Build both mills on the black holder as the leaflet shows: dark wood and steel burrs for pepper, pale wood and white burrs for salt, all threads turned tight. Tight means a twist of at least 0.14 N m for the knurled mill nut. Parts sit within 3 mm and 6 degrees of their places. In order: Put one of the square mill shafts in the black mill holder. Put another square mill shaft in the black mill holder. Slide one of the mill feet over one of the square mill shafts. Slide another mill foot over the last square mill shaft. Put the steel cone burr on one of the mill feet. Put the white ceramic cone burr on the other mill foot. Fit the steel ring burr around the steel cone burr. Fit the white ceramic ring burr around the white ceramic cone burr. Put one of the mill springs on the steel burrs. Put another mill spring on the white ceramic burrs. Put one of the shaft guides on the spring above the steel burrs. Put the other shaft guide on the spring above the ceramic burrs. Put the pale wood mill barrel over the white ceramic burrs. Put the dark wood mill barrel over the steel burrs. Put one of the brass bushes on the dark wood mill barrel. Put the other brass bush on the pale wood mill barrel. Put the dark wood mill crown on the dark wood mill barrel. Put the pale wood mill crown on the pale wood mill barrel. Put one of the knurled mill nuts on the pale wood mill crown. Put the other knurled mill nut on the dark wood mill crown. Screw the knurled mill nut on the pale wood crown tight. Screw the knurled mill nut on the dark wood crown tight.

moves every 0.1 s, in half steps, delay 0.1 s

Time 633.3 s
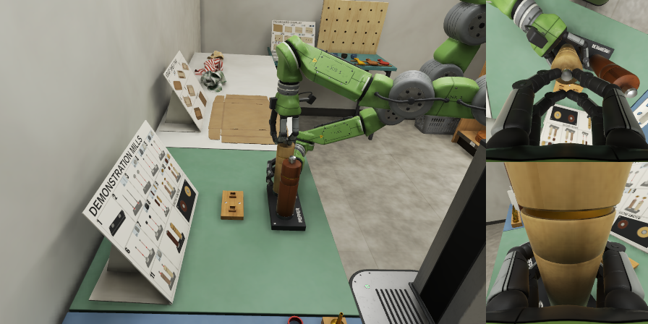C531 R531644463455511411411500545024t518480646i518520647m482520647r482480647e628600515 L532613473500600500519500402014t519514647i518484647m482493643r482506644e602563442

L508498517500624502500t500490496i500515494m500504498r500496498
L512498517500624500500m500505498
L515498512500622500500r500496498
L517498510500622502500
L521498506500624502500
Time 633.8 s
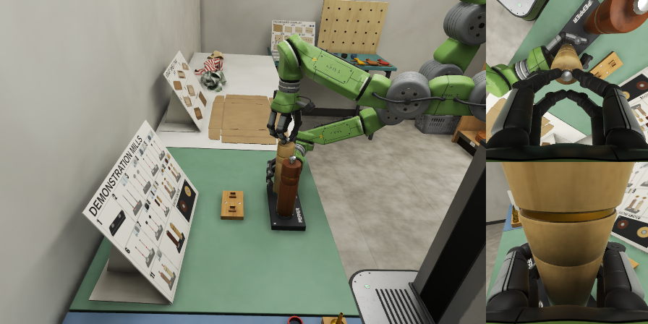C531 R531644463455511411411500545024t518480646i518520647m482520647r482480647e628600515 L533613477500600500420500440014t519514647i518485647m482493643r482506643e602564445

L522498502500622500500
L522498498500622500500
L522498496500622500500
L519498492498622500500
L519498486498624500500
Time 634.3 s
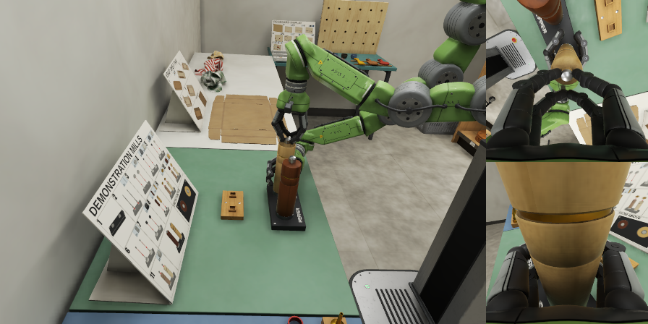C531 R531644463455511411411500545024t518480646i518520647m482520647r482480647e627600515 L538613478500600501411499545014t519514647i518485647m482493643r482506643e606570445

L516498482500624500500
L512498481500622500500
L508500483500596500500
L505498491500550500500
hold
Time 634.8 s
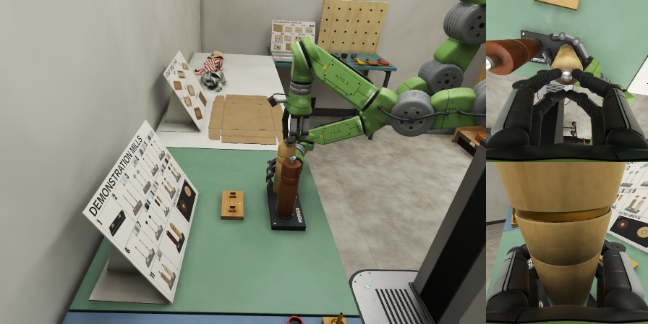C531 R531644463455511411411500545024t518480646i518520647m482520647r482480647e627600515 L541613474499600500488499599014t519514647i518485647m482493643r482506643e607575443

hold
hold
L504498498
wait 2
L506498497
hold
L504498498
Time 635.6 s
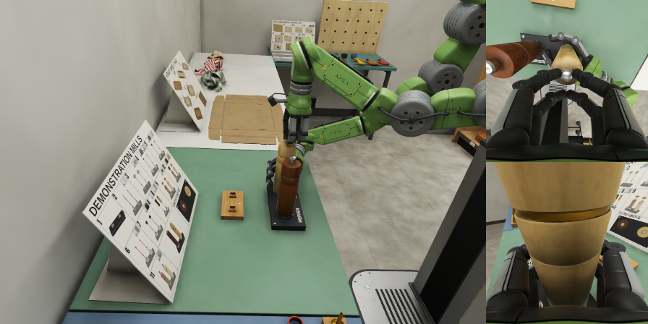C531 R531644463455511411411500545024t518480646i518520647m482520647r482480647e627600515 L541613474500600500489500599014t519514647i518485647m482493643r482506643e608575443

hold
Lt500493498i500511496m500503499r500497499
Lt500498500i500504499m500501500r500499500
Lt500501500i500499500m500499500r500501500
Lm500499500r500501500
Lt500502500i500498500m500498500r500502500
Lt500502500i500498500m500497500r500503500
Lt500506500i500495500m500492501r500508501
Lt500504500m500491502r500510502
Lm500491502r500509502
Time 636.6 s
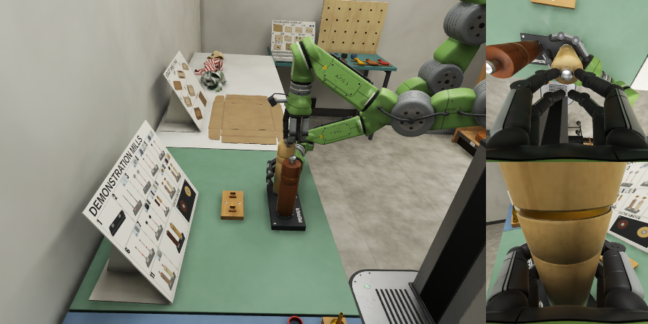C531 R531644463455511411411500545024t518480646i518520647m482520647r482480647e627600515 L541613474500600500489500599022t519519647i518481647m482489644r482511644e608575443

Li500499499r500507501
L504498500500492500500i500500499m500496501r500504501
L503496506500452500500
Re496496500 L499496510500408500500e493490509
L493496513500384500500m500499500r500501500e491484509
